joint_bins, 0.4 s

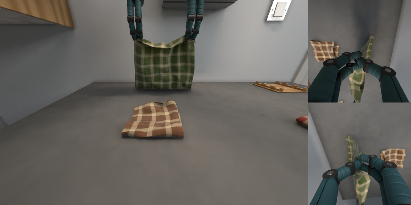R joints 123 43 -77 56 101 -100 -135, 628 -122 394, 0 1 -100, -100 7 0, 0, tips 0 -4 141, 12 8 145, -12 7 144. L joints 127 30 -79 39 -79 100 34, 641 57 395, 0 0 -100, 100 -6 0, 0, tips 0 3 141, 12 -8 145, -12 -1 142. Torso joints 405. Base. Head 0 25. Camera 191 0 344, 91 0 -42, 0 -100 0

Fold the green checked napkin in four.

135 135 133 130 130 117 131 0 128 128 128 128 128 128 128 128 128 139 122 129 113 130 138 120 0 128 128 128 128 128 128 128 128 128 128 128 128 128 128 128
